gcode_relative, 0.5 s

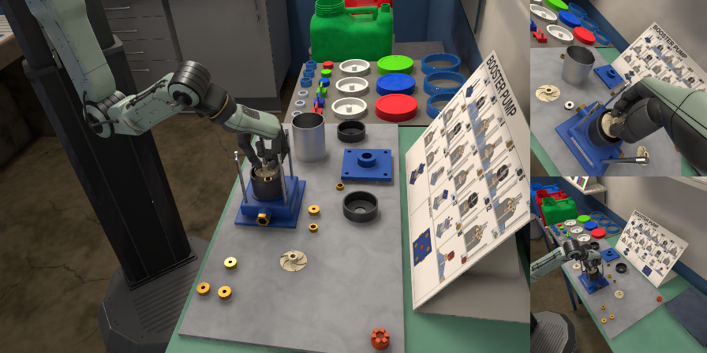R 417 283 944, 0 0 -100, 37 93 0, 13, tips 19 40 149, 31 72 150, 8 72 150, -13 50 73. Base. Camera 1186 -53 1548, -73 31 -61, 48 87 -13

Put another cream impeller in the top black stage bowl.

G91 G1 X0.6 Y-0.3 Z-9.5 A0.0 B0.0 C0.0 S0.0
M100 (thumb) 0.7 -0.9 -0.1
M100 (ring) 0.0 -0.9 1.2
